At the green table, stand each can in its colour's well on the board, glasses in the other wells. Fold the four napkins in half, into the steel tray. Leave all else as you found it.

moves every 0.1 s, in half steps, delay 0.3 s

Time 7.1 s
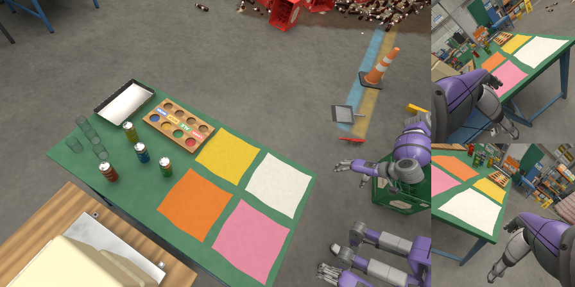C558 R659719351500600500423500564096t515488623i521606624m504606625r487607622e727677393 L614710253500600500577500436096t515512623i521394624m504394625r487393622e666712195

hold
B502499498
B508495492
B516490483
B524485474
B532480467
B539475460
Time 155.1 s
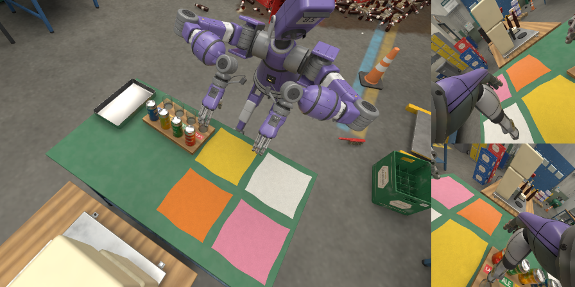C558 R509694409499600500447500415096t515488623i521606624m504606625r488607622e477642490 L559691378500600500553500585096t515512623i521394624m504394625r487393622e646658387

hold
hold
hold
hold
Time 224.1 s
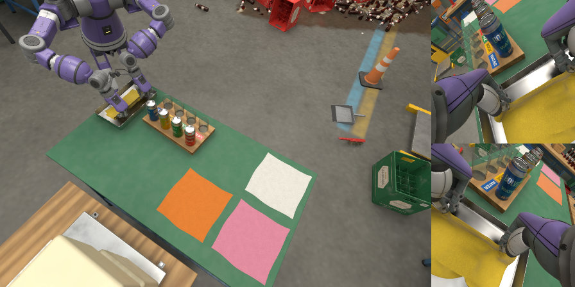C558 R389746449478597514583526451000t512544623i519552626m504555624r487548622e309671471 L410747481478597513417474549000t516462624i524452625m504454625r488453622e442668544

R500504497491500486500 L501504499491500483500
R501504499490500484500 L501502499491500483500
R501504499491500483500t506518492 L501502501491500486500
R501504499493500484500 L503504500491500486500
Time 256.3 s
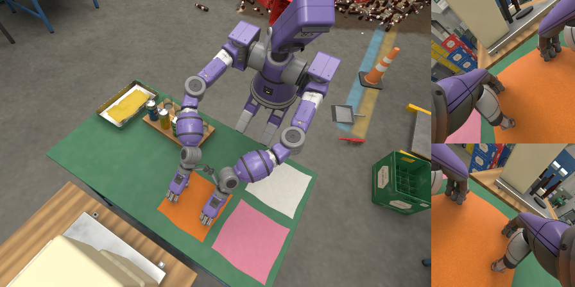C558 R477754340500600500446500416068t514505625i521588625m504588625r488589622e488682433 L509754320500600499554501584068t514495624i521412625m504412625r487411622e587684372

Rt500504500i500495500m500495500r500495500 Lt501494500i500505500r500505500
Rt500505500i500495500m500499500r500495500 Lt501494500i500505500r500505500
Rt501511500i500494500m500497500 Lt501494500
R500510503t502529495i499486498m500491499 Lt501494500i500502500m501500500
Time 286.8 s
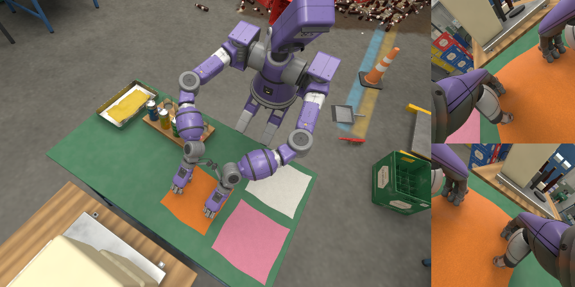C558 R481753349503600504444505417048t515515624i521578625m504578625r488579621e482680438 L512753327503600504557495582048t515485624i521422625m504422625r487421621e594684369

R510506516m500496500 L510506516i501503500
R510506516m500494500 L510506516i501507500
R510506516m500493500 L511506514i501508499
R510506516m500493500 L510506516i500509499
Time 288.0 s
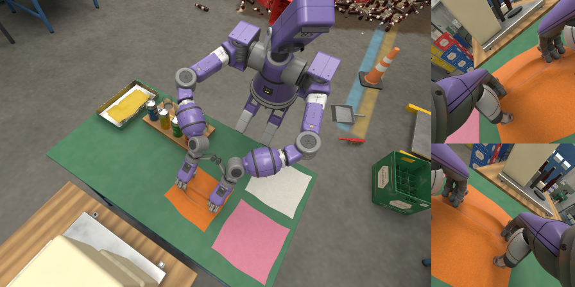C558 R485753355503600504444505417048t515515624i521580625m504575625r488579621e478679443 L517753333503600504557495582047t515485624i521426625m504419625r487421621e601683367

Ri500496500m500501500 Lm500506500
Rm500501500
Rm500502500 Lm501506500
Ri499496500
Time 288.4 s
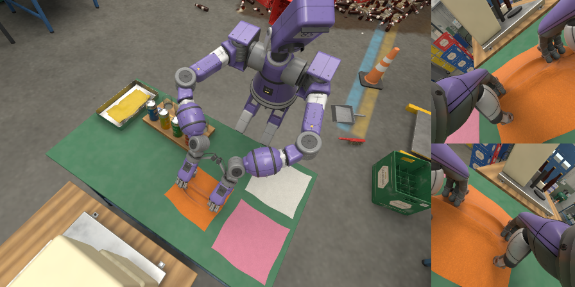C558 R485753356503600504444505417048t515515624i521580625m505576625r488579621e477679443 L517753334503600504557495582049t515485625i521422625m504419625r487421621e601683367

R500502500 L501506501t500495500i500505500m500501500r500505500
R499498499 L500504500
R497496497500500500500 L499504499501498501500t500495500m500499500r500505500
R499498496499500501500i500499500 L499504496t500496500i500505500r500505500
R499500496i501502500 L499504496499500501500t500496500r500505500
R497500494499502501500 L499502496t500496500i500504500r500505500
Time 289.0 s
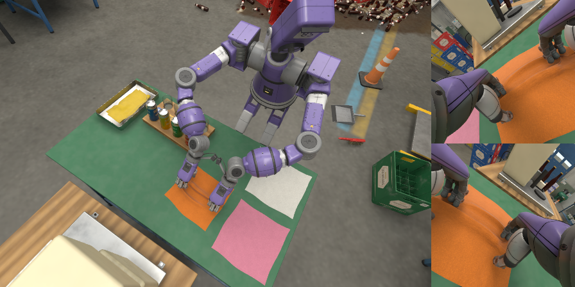C558 R485753355503600504444505417047t515515624i520576625m504578625r488579621e478679443 L517753333503600504557495582042t515481625i521426625m504422625r487425621e601683367

R497500494 L499502496t499496500i500505500r500505500
R500500494499500501500i500501500 L499502496499500501500t499496500i500505500r500505500
R500500494 L499502496t500495500i500505500r500505500
R499502496499500501500 L497502494499498501500t500495500i500505500r500505500
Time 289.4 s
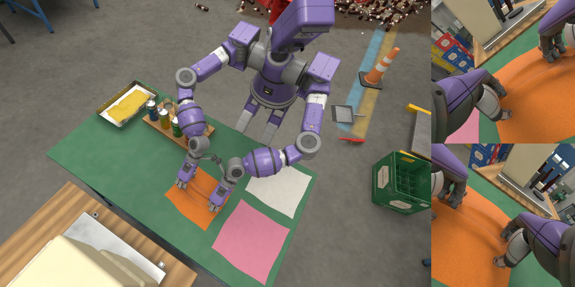C558 R485753354502600503443504418047t515515624i521577625m504578625r488579621e478679442 L516753332502600503557496582036t516477625i521430625m504422625r488431621e601684367

R499502496 Lt500495500i500505500r500505500
R499502496499500501500 L497502497t500496500i500505500r500505500
R499500496 L497502497499500499500t500496500i500506500r500505500
R499500496499500501500 L497502497497500500500t500495500i500506500r500505500
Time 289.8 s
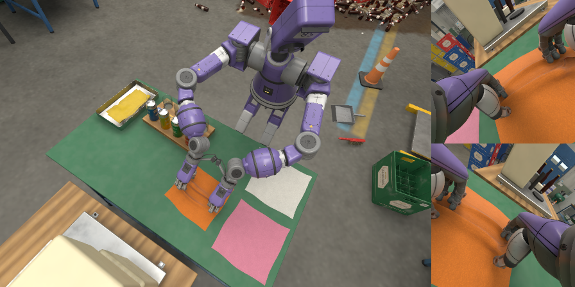C558 R484753353501600502443503418048t515515624i521578625m504578625r488579621e478679442 L516754331501600502556498583027t515471625i521436626m504422625r488437622e601684367

L499502499t500495500i500507500r500505500
Lt500495500i500507499r500505500
Lt500495500i500508499r500505500
Lt500495500i500508499r500505500
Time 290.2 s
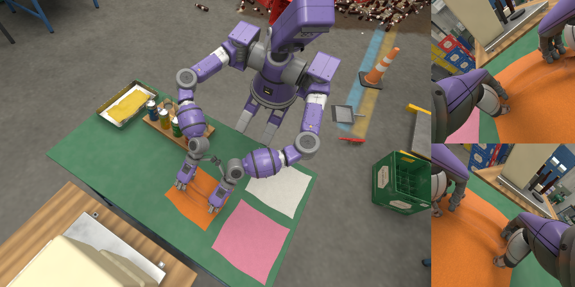C558 R484753352501600501444501417048t515515624i521578625m504578625r488579621e479680442 L515753330500600501556499583020t515466625i521440626m504421625r487443622e600684367

Lt500495500i499502499r500505500
Lt500493500r500504500
Lt500492499
hold
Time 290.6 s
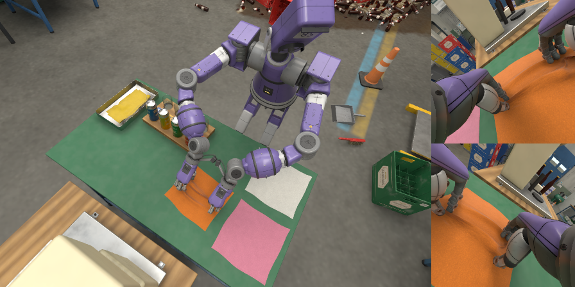C558 R484753352501600501443501418048t515515624i521578625m504578625r488579621e479680442 L515753330500600501556499583013t515462625i522446627m504421625r487450622e600684367

Lt501493497i500505499m500502500r500487500
Lt502485494i500509497m500504499
Lt502478490i499514495m500506499
Lt503477490m500506499
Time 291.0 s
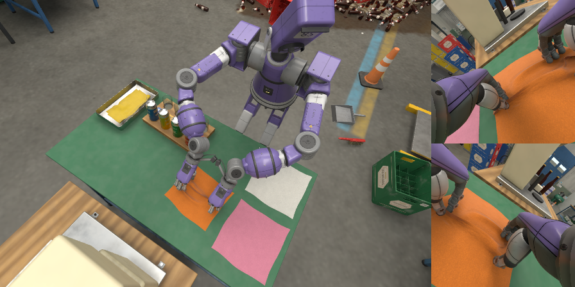C558 R484753352501600501444501417048t515515624i521578625m504578625r488579621e479680442 L515753331500600501556499583011t515459626i521445626m504421625r487452622e600684367

Li499514494
Li499515494r500501500
Lt504478491
hold
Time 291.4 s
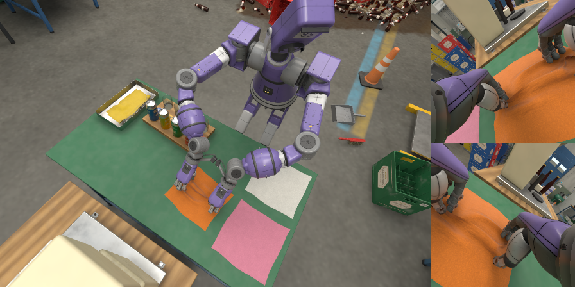C558 R484753352501600501444501417048t515515624i521578625m504578625r488579621e479680442 L515753331500600501556499583005t513456624i521445626m504427624r487439622e600684367

hold
Li499516494m500501500
hold
Lr500501500
L497500500t504478491
L499498501
hold
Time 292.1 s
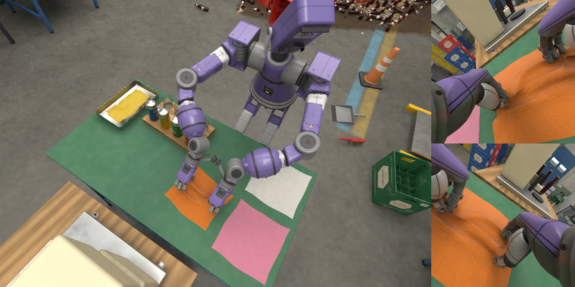C558 R484753352501600501443501418048t515515624i521578625m504578625r488579621e479680442 L515753331500600501556499583003t514455624i522445626m504429624r487440622e600684367

L499498499i497517493r500501500
L499498499
hold
hold
hold
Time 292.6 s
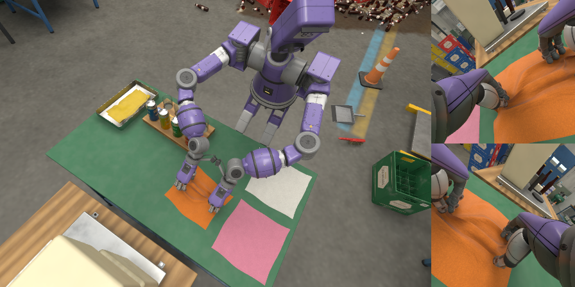C558 R484753352501600501443501418048t515515624i521578625m504578625r488579621e479680442 L515753331500600501556499583002t513454624i522444627m504429624r487441622e600684367

hold
L500498500
L500494500
L500490500
L500488500
L500488500
L500488500
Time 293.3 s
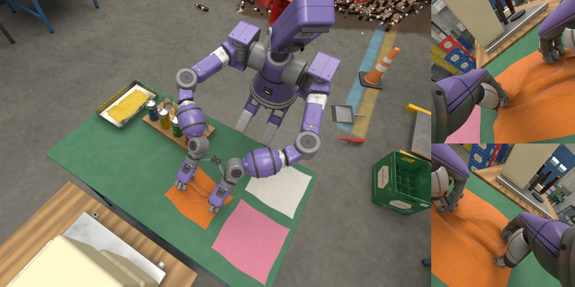C558 R484753352501600501443501418048t515515624i521578625m504578625r488579621e479680442 L515752331500600501556499583002t513454624i522444627m504429624r487441622e600684367

L501490499
hold
L500500500
hold
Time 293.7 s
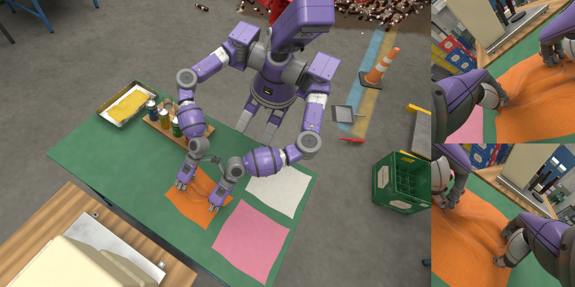C558 R484753352501600501443501418048t515515624i521578625m504578625r488579621e479680442 L515750331500600501556499583002t513454624i522444627m504429624r487441622e601683367

hold
R503502497499500501500
R506506497
R506506497499500501500
R501504499
R500504500
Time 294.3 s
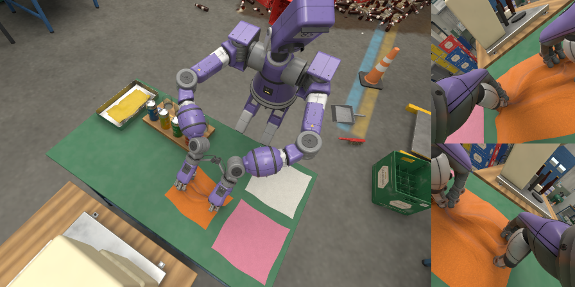C558 R484753352500600501443501418048t515515624i521578625m504578625r488579621e479680441 L515749331500600501556499583002t513454624i522444627m504429624r487441622e601682366

hold
R500504500
hold
hold
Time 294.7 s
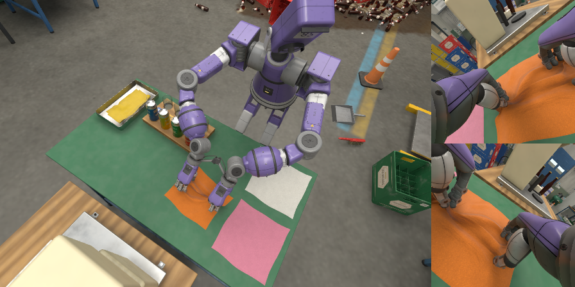C558 R485754352499600500443500418048t515515624i521578625m504578625r488579621e479680441 L515749331500600501556499583002t513454624i522444627m504429624r487441622e601682366

Rt500505500i500495500m500496500r500496500
Rr500495500
Ri500495500m500495500r500495500
Rt500505500i500495500m500495500r500495500
R499502501t500505500i500494500r500495500
Rt500505500m500496500r500495500
Rt500505500i500494500m499496500r500495500
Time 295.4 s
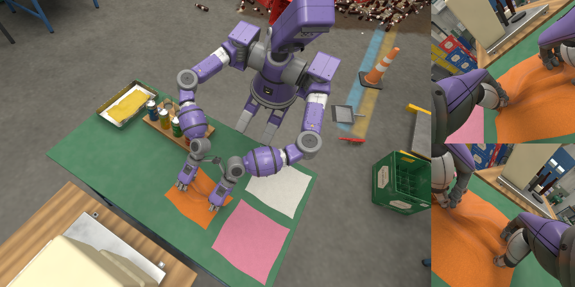C558 R485753352500600500443500418044t515516624i521575626m504574625r488574622e479680441 L515749331500600501556499583002t513454624i522444627m504429624r487441622e601682366

Rt500506500i500494500m499496500r500495500
Rt500506500i500494500m500495500r500495500
Rt500507499i500493499m500495500r500495500
Rt500507499i500492499m500495500r500495500
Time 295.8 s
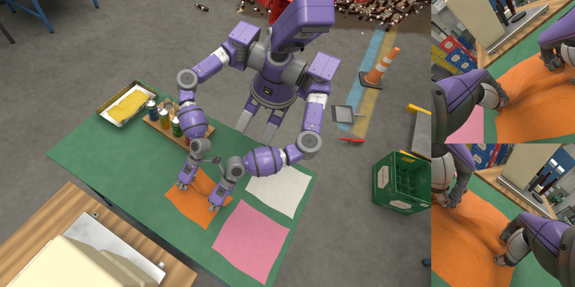C558 R485753352500600500443500418036t515518625i521569626m504569625r488568622e479680441 L515749331500600501556499583002t513454624i522444627m504429624r487441622e601682366

Ri500493499m500495500r500495500
Rt500506500i500495500m500495500r500495500
Ri500496500m500495500r500495500
Rt500506500i500496500m500495500r500495500
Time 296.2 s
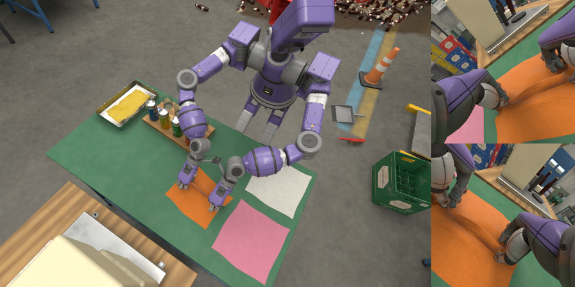C558 R485753352499600500443500418024t515523624i521562625m504563625r488562622e479680441 L515749331500600501556499583002t513454624i522444627m504429624r487442622e601682366

Rt500508500i500495500m500495500r500495500
Rt500504499i500495500m500495500r500495500
Ri500495500m500495500r500495500
R499502499i500495500m500495500r500495500
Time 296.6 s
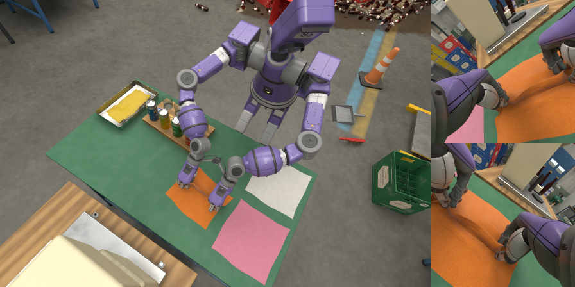C558 R485753352500600500443500418016t515525625i521556625m504557625r488556622e479680441 L515749331500600501556499583002t513454624i522444627m504429624r487442622e601682366

R499502499i500495499m500495500r500495500
Rt501507499i500498499m500499499
Rt501514497i499494497m500497498
Rt502522494i499492496m501495497
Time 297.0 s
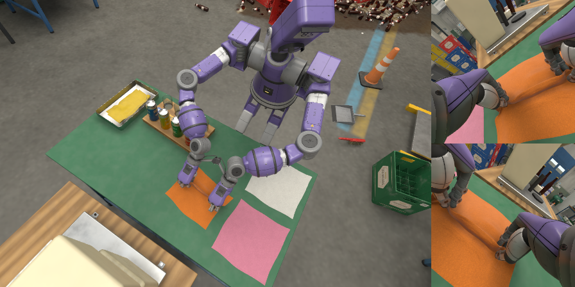C558 R485753352500600500443500418009t515527624i521551626m504551626r487550622e479680441 L515749331500600501556499583002t513454624i522444627m504429624r487442622e601682366

R500502500t502523493i499491496m501494498
Ri499490496
Rt502523492m500494497
Rt502523492i497489495m500493497
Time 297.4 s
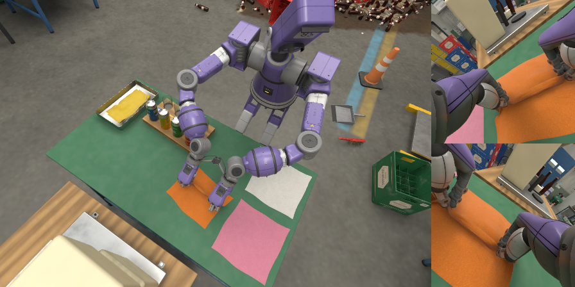C558 R485754352499600500443500418000t515532624i521546624m504548625r487547622e479680441 L515749331500600501556499583002t513454624i522444627m504429624r487442622e601682366

hold
Ri495490495m501493497
Rt503521492
hold
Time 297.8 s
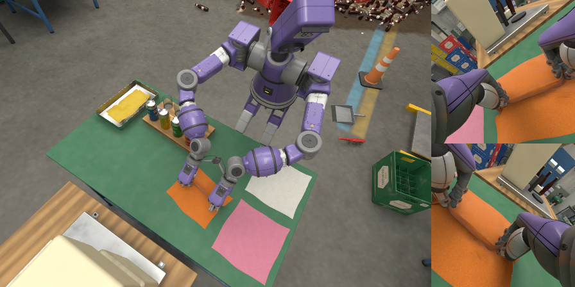C558 R485754352499600500443500418000t514535624i525546624m504548625r487546622e479680441 L515749331500600501556499583002t513454624i522444627m504429624r487442622e601682366

R500504500t503521492
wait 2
R500498500 L501498499
R499494499 L501494499
R496486499 L500488500
R496478499 L501486501
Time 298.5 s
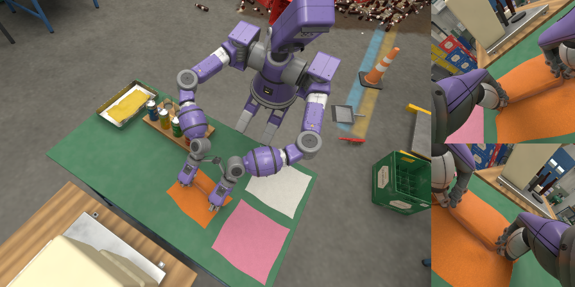C558 R485754352499600500443500418000t515536624i525546624m504547625r487546622e479680441 L515749331500600501556499583002t513454624i522444627m504429624r487442622e601682366

R497476497499498499500 L501486501
R497476497 L501486501
R497478497 L501484501
R497478497 L501484501
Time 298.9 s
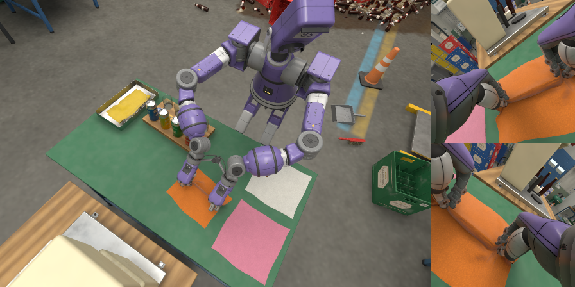C558 R485751351499600500443500418000t515536624i525546624m504547626r487546622e479679441 L515747331500600501556499583002t513454624i522444627m504429624r487442622e601681366

R497478497 L501486501e501486499
R497478497501500499500 L501486501497498500500
R499480499 L501488499497498500500
R499484499 L501494501
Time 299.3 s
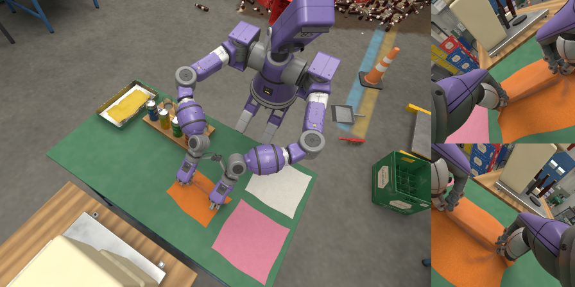C558 R484746351500600499444499417000t515536624i525546624m504548626r487546622e478677442 L515744331500600501556499583002t513454624i522444627m504429624r487442622e602680366

R499488499 L500492500
R497492500 L500494500
R499496501
hold
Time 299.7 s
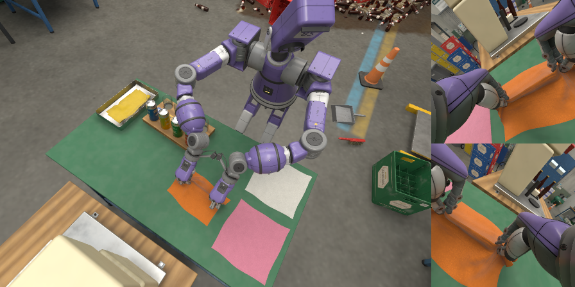C558 R484742350501600499444500417000t515536624i525546624m504548626r487546622e478674442 L516741331500600501556500583002t513454624i522444627m504429624r487442622e603678365

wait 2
R497504497 L499504496
R496510496 L497510494
R494516494 L496518490
R494520492 L494520486
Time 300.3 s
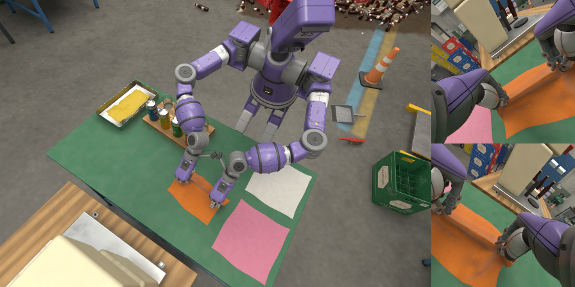C558 R483741350501600500444500417000t515536624i525546624m504548626r487546622e478674442 L516740331500600500556500583002t513454624i522444627m504429624r487442622e603677365

R493522490 L493522484
R490522490 L493522484
R490522490 L491522486
R491522492 L491522486
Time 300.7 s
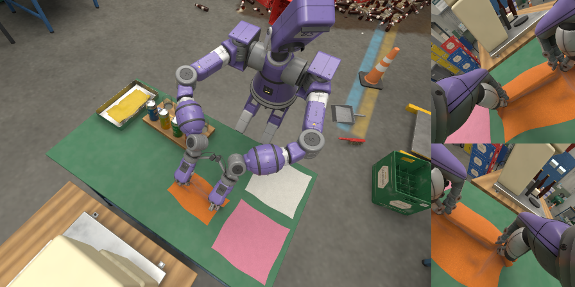C558 R483744349501600500444500417000t515536624i525546624m504548626r487546622e479675441 L515743329500600500556500583002t513454624i522444627m504429624r487442622e601679366

R493520493 L494520486
R493516493 L494516489
R496512496 L496512490
R496508499 L499508493
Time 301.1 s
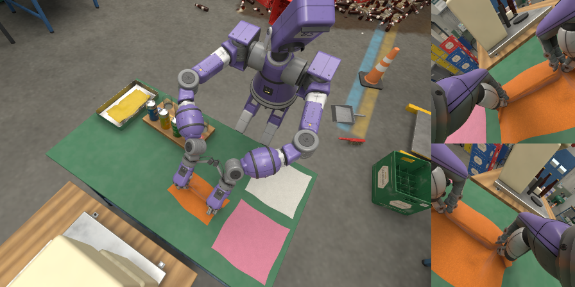C558 R481748347501600500444501417000t515536624i525546624m504548626r487546622e481678439 L513748326500600500556500583002t513454624i522444627m504429624r487442622e597682368

R496506499 L499504496
hold
hold
hold
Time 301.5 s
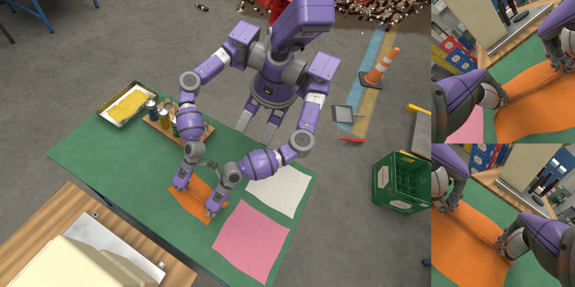C558 R480751345501600500444500417000t515536624i525547624m504548626r487546622e482680438 L512751324500600500556500583002t513453624i522444627m504429624r487442622e595684369

hold
Rt502518493i495492496m500495497r500502500 Lt504483493i498515494m500501500r500499500
Rt501507497i496501499m500506499r499511501 Lt503498498i499504497r500495500
Rt501493500i497515501m500516500r499516500 Lt502516501i499492499m500502501r500491500
Rt501488501i498520501m501520500r500516500 Lt503522501i499488499r500490500
R499498501500498500500t500485502i498521500m501517500r501510499 Lt503523501i499486500
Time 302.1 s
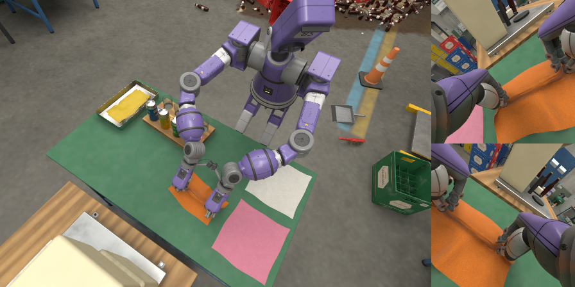C558 R480751345501600500444500417000t515536624i525547625m504548626r487547622e483680437 L511751324500600500556500583002t513453624i522444627m504429624r487441622e594684369

Rt500492501i499511500m500509500r501509500 L499500501t501512500i500492500
Rm500503500 Lt500504500
R501500499i500499500
Lt499499500i500501500
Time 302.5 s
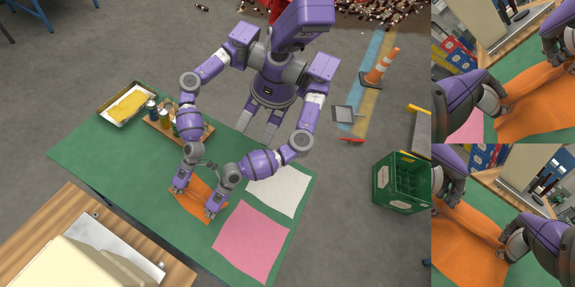C558 R480752346501600500445500417024t515527624i521566625m504566625r487564622e482680438 L512751324500600500555500583025t515472625i521433625m504431625r487431622e594684369

hold
hold
hold
R500496500 L500496500
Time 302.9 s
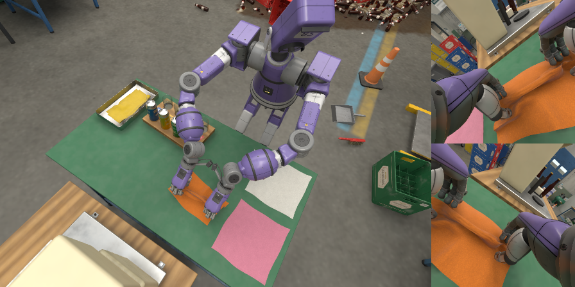C558 R480751345501600500445500417030t515524624i521569625m504569625r488570622e482680438 L512751324500600500555500583029t515476625i521431625m504431625r487430622e594684369

R501488501 L501488501
R500476503 L503478503501500499500
R501468504501500499500 L504470504501498499500
R507468510503500497500 L507468510503498500500e513476490
R511476520504500499500 L513474516504500499500
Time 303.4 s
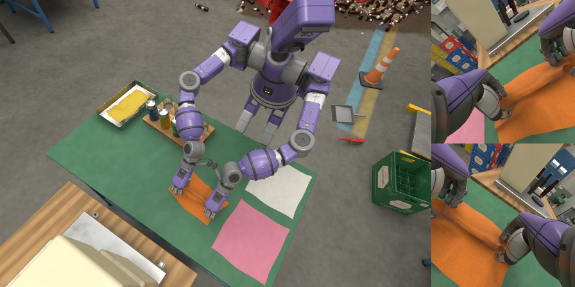C558 R480750346501600500445500417030t515524624i521569625m504569625r488570622e482680438 L512749324500600500556500583029t515475625i521431625m504431625r487430622e595683369

R517484528504502499500 L517484523503502497500
R521494530503504497500 L518492527503504497500
R521502530503504497500 L520502528503504497500
R520512528 L518514527504504499500
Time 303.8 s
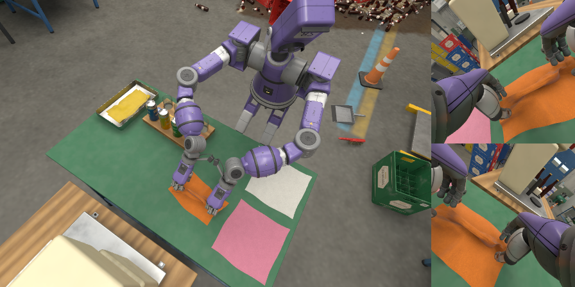C558 R482744349502600502445503417030t515524624i521569625m504569625r488570622e480676440 L514743327501600502555498583029t515475625i521431625m504431625r487430622e598679367

R514520523503502500500 L513522521
R510526516 L509524511
R504522507501500499500 L504520507
R503518503 L503518503501500499500
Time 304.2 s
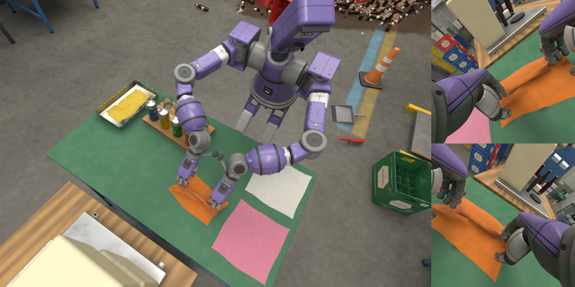C558 R486745355503600503443504418030t515524624i521569625m504569625r488570622e477675443 L518745333502600504557495582029t515475625i521431625m504431625r487430622e603679365

R501512501 L501512501
hold
hold
hold
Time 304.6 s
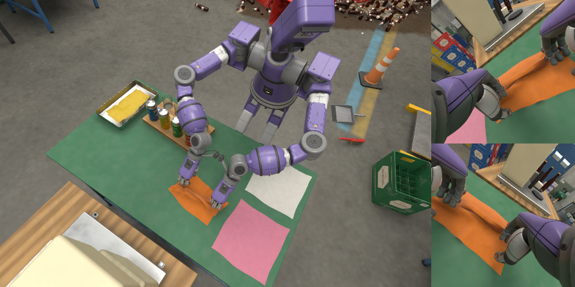C558 R487749357504600504443506418030t515524624i521569625m504569625r488570622e477677444 L519749334503600505557494582029t515475625i521431625m504431625r487430622e604681365

R500506500 L497508497
R501514499 L496514493
R501518499 L496518493
R500516500 L497516492
R500510500 L499510496
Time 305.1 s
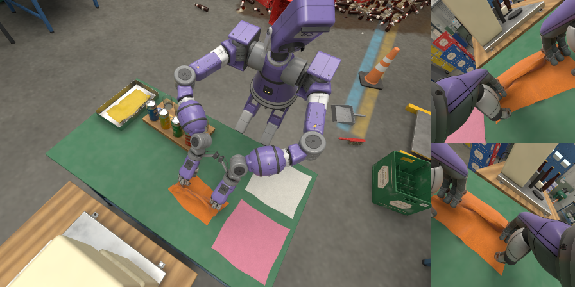C558 R487750357504600504443505418030t515524624i521569625m504569625r488570622e477678444 L518750334503600505557494582029t515475625i521431625m504431625r487430622e604682366

R500504500 L499504499
hold
Li500499500
hold
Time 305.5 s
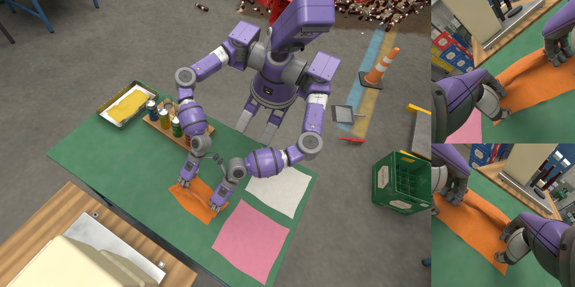C558 R487753356504600504443505418030t515524624i521569625m504569625r488570622e477679443 L518753333503600505557494582029t515475625i521432625m504431625r487430622e602684366

hold
R500502500
L500502500
R500504500 L500504500
L500504500
hold
L500502500
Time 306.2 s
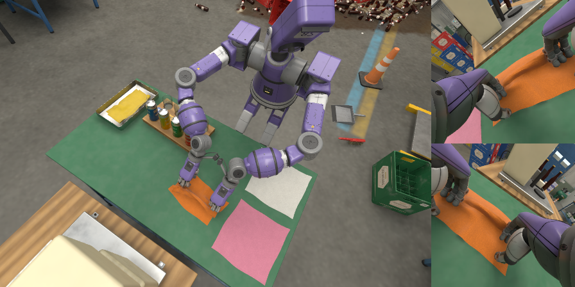C558 R487753356504600504443505418030t515524624i521569625m504569625r488570622e477680443 L518753333503600505557494582029t515475625i521431625m504431625r487430622e602684367

Rm500500501
Ri500501501
R501504501
R503504506 L504502504
R507506513 L509504511
R513504521 L514504523
R516504530 L519504532
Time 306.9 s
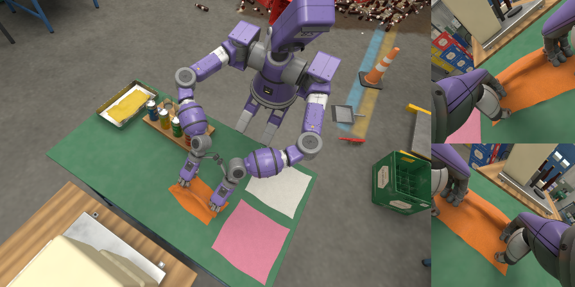C558 R487753357503600504442505418030t515524624i521569626m504569626r488570622e477680443 L518753333503600505557495582029t515475625i521431625m504431625r487430622e602684367

R520504537i500495499 L523504540i500504500
R523504540 L527504544
R524504541i500494499 L530504547i500505500
R524502544i500498499m500499499 L533504549i500505499
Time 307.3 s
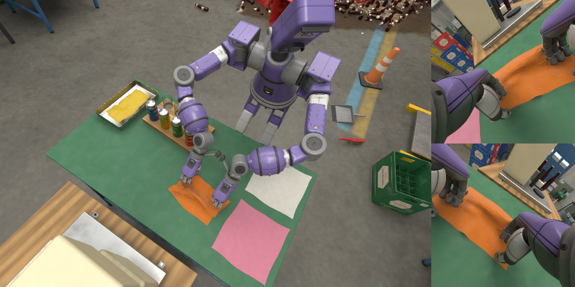C558 R490753361503600503442505418032t515524624i521573626m504569626r488570622e476679446 L521753338502600504558495582031t515475625i521428626m504431625r487430622e606684366

R524502544 L530504549i500505499
R526502542i500502500m500498499 L530502549i500505499
R523502540 L528502548
R523500540 L528502545
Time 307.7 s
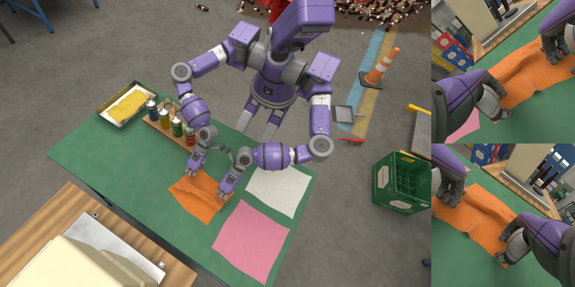C558 R495753370503600504442505418029t515524624i521567625m504570625r488570622e472679450 L527753348502600504557495582030t515475625i521430626m504431625r487430622e613685365

R520502534 L523502540
R518502530i500499500 L520502534
R514502523 L516502527i500501499
R510502516 L511502517i500500499
